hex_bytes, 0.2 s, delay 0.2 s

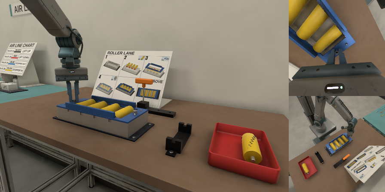R -274 170 637, 1 100 0, -89 0 -45, 12. Base. Camera 239, 1 24 97, 100 -2 0

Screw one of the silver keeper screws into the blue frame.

8037FA800803808254CB6800800803
